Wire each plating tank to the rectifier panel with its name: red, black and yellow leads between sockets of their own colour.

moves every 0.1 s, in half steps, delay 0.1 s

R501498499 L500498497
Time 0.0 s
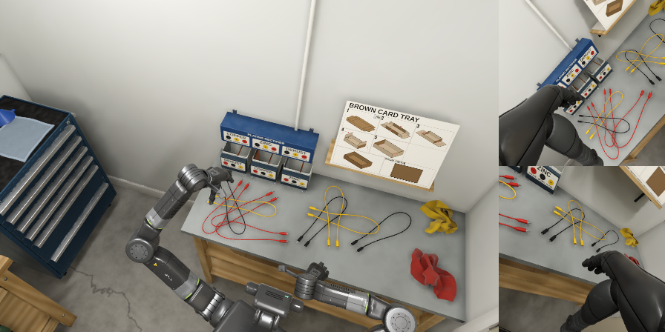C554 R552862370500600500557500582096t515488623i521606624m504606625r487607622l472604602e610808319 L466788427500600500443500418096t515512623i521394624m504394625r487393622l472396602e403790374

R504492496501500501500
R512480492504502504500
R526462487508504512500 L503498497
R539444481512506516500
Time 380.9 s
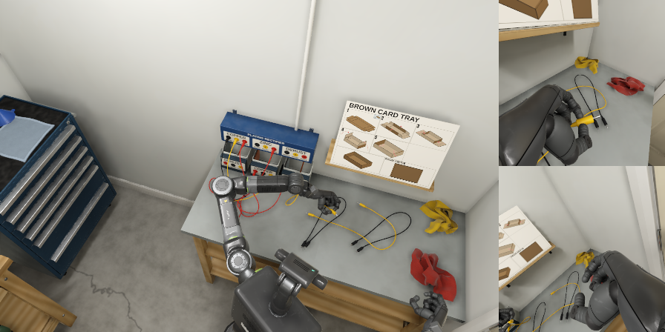C554 R633810344469542585594501534010t517529606i518564608m506543574r490540566l478539559e611836231 L580854442540570441417500444002t518466606i519443607m506455563r490457556l478458550e462832455

B518485580
B518485580
B517485580
B516485574
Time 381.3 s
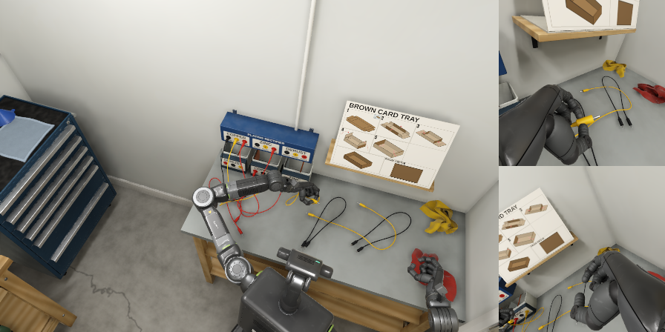C554 R635810372450542576583501555010t517529606i518564608m506543574r490540566l478539559e641836258 L560854456553570452433500426002t518466606i519443607m506455563r490457556l478458550e443832441

B515486569
B514488564
B512490555
B510491545
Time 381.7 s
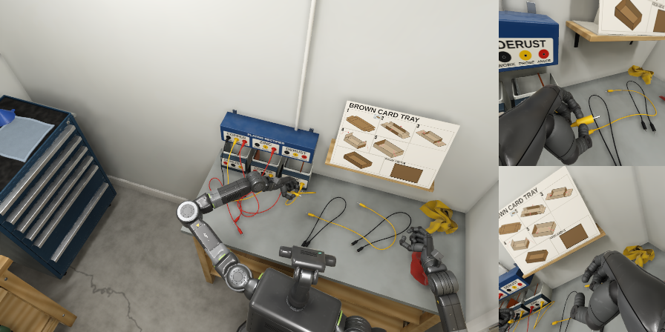C554 R632810397435542564570501571010t517529606i518564608m506543574r490540566l478539559e661836287 L541854463562570464450500414002t518466606i519443607m506455563r490457556l478458550e429832424

B507493535
B505495525
B502497513
hold
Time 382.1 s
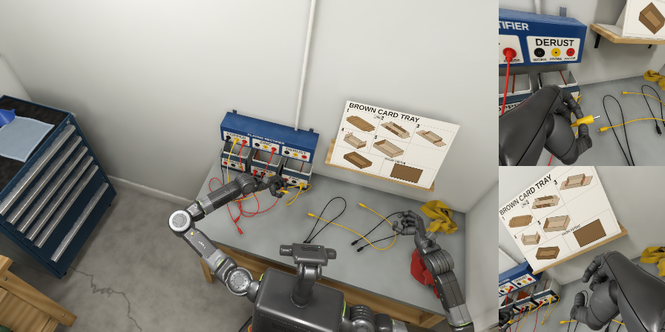C554 R628810410429542556562501579010t517529606i518564608m506543574r490540566l478539559e668836303 L530854466565570471459500409002t518466606i519443607m506455563r490457556l478458550e423832415

L499498499
hold
hold
hold
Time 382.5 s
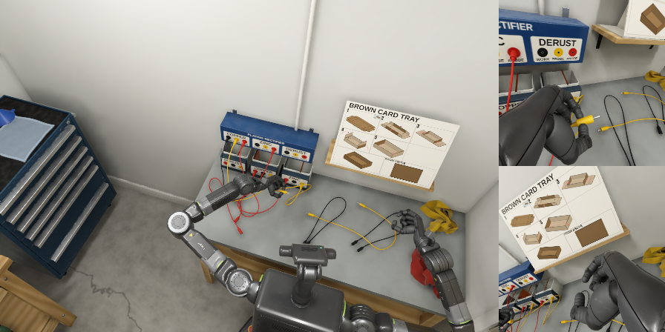C554 R627810411428542556561500579010t517529606i518564608m506543574r490540566l478539559e669836304 L530854466566570471460500408002t518466606i519443607m506455563r490457556l478458550e423832414

L497496503499494501500t501494497i501506497
L490494507498486504500i501507497
L481490512495474507500t501492497i501508496
L475488517494462508500
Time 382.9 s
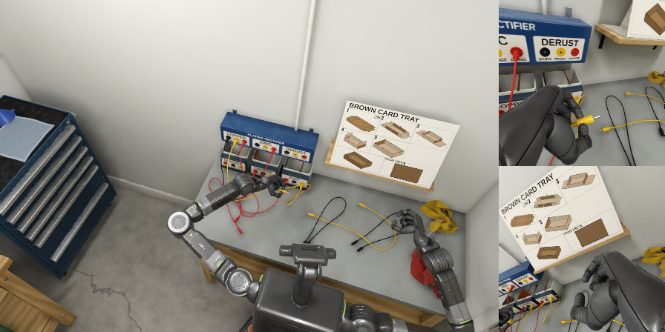C554 R627810411428542556561501579010t517529606i518564608m506543574r490540566l478539559e669836304 L529854467566570473464499407002t518465606i519443607m506455563r490457556l478458550e423831414

L472484523491452511500
L467482527488446511500
L466482528485444511500t501492496
L464482529484442509500t501493497
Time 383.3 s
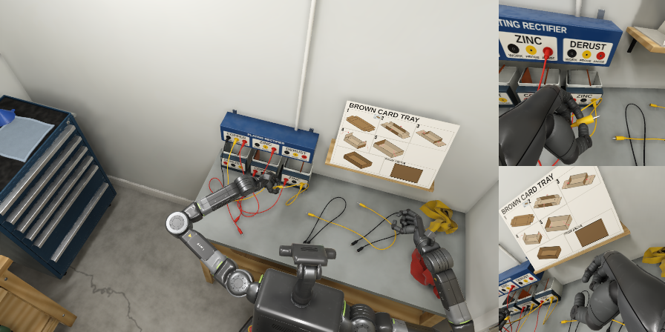C554 R627810411428542556561501579010t517529606i518564608m506543574r490540566l478539559e669836304 L524851471567573489492492401001t519465606i518443608m506455563r490457556l478458550e422828412

L466482531484442509500t501491496i502509495e520468514
L466482531484440506500t501489495i502511494e525464515
L467482532483440505500t502487494i503512493e527466518
L466482531481442503500t502486493i503513492e531468520
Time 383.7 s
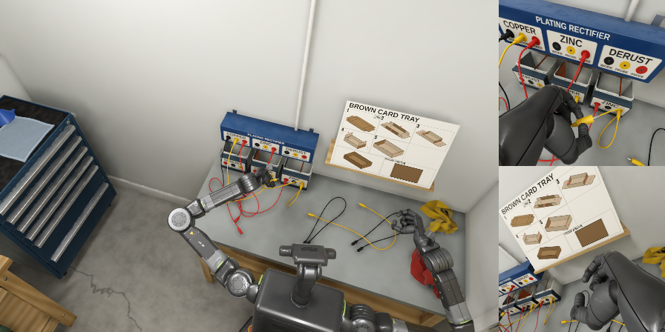C554 R627810411428542556561501579010t517529606i518564608m506543574r490540566l478539559e669836304 L517848478564577506531482407001t519465606i519443607m506455563r490457556l478458550e426823415

L466480534482442500500t502487493e534468520
L466482534482442500500t501492496i502508495r500499499
L467482535482442498500t501493497i502507496
L468482537483444496500i502508496
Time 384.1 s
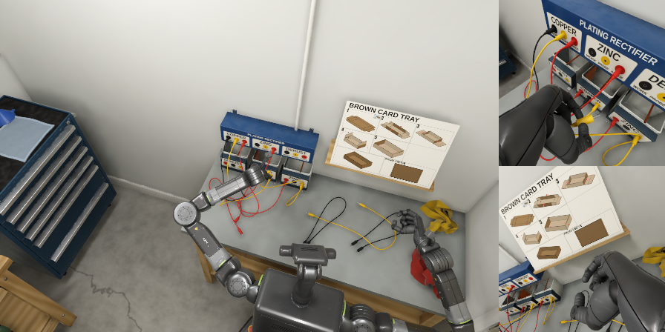C554 R627810411428542556561501579010t517529606i518564608m506543574r490540566l478539559e669836304 L510845485557579521564472429001t519465606i519443608m506455563r490457556l478458550e432817418

L469484544483444493500i501508496
L474488552485446492500
L487496563488456492500e556482530
L498504569493468495500e559486530
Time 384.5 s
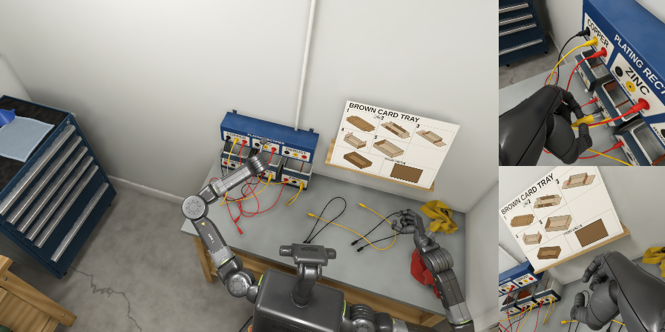C554 R627810411428542556561501579010t517529606i518564608m506543574r490540566l478539559e669836304 L504842494551580532584463461001t519465606i519443608m506455563r490457555l478458550e440813423

L508512568497482497500t501491496i502509495
L514516560t501489495i502511494
L513512547t501488494i502512493
L511508533t501489494i502511493
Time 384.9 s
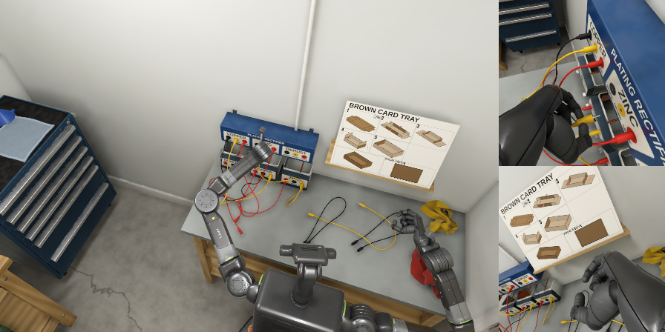C554 R627810411428542556562501579010t517529606i518564608m506543574r490540566l478539559e669836304 L505844508547580536588459476001t519465606i519443608m506455563r490457555l478458550e451812429

L505502517t500493497i501508496
Lt501493497i499508495
hold
hold
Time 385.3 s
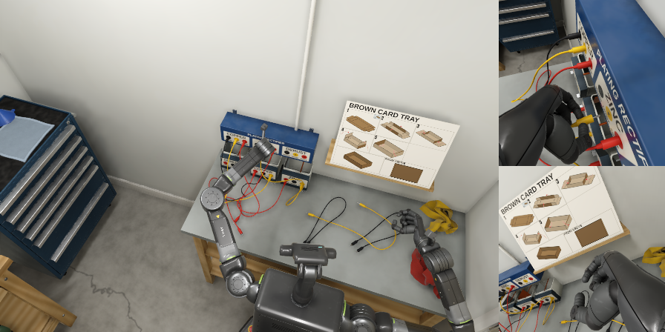C554 R627810411428542556561501579010t517529606i518564608m506543574r490540566l478539559e669836304 L507846513547580537588459475001t519465606i518443608m506455563r490457555l478458550e455813431

hold
hold
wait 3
L497498503497504500500
L498496507496510501500
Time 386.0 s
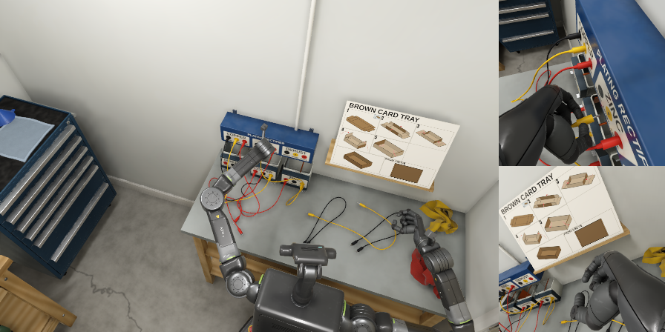C554 R627810411428542556561501579010t517529606i518564608m506543574r490540566l478539559e669836304 L507846513547580537588459475001t519465606i518443608m506455563r490457555l478458550e455813431

L499498511494512503500
L504498513494512503500
L504498513
L504496513
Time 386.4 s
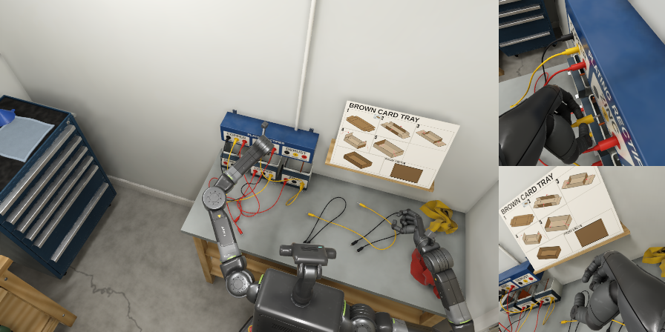C554 R627810411428542556561501579010t517529606i518564608m506543574r490540566l478539559e669836304 L507846515549582531587460471001t519465606i518443608m506455563r490457555l478458550e458813432

L502496511
L501498510
L500498506
hold
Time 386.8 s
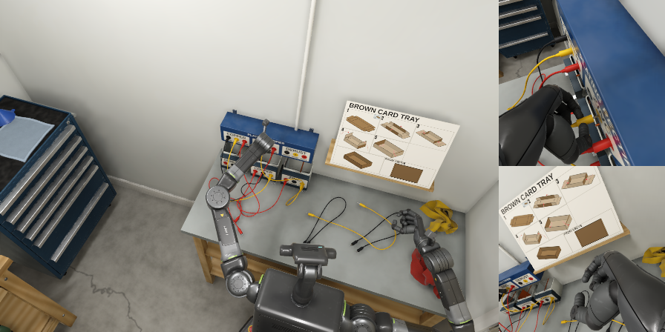C554 R627810411428542556561501579010t517529606i518564608m506543574r490540566l478539559e669836304 L508845517549582529586459470001t519465606i518443608m506455563r490457555l478458550e461813433

hold
Lt501490495i502510494
Lt501489494i502512493
Lt502483490i504517489r500500501l500500501
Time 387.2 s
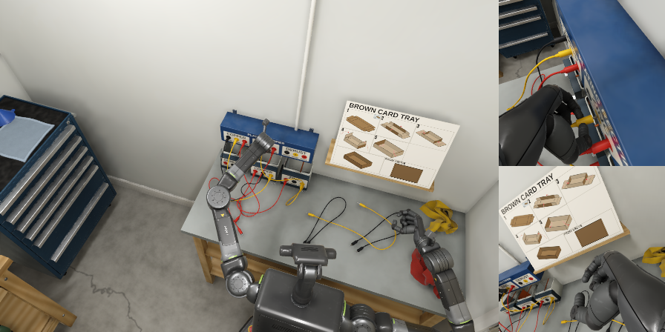C554 R627810411428542556561501579010t517529606i518564608m506543574r490540566l478539559e669836304 L508845517549582530586459470001t519465606i518443608m506455563r490457555l478458550e461813433

L500498500t502479487i503521484
L503496500t503477486i500523481
L501498499t504481489i503519485r499500499
L500498503t503486492i503515489m500499499r499499498l500499499
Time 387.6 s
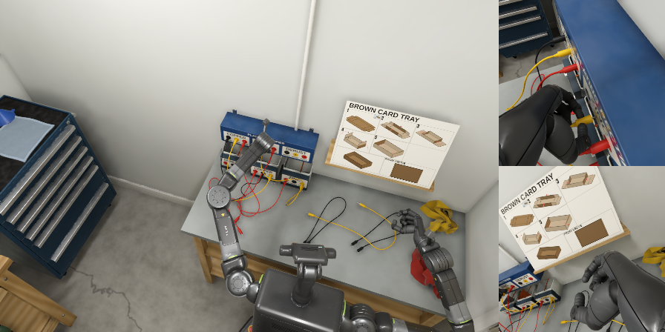C554 R627810411428542556561501579010t517529606i518564608m506543574r490540566l478539559e669836304 L508846518549582530586459470000t517464606i519443608m506455563r490457556l478458551e461813433

L501498507t502490496i502511493
L502498514t503489495i503512492r500500499l500500499
L505500517t503486493i503514490m500501500
L505500517t504484491i504516489r500500501l501501501
